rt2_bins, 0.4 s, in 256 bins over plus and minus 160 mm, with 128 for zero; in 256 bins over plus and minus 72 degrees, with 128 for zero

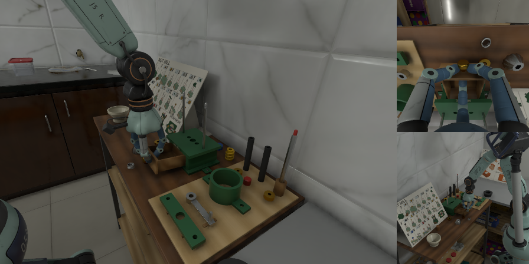R 364 -1 60, 6 0 -100, 51 86 3, 17, tips 0 -16 146, 15 9 146, -14 8 147. Base. Camera 196 -485 394, 51 73 -45, 83 -55 4

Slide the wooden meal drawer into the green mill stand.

0 148 127 124 128 129 128 251 128 128 128 128 128 128 128 128 128 128 128 128
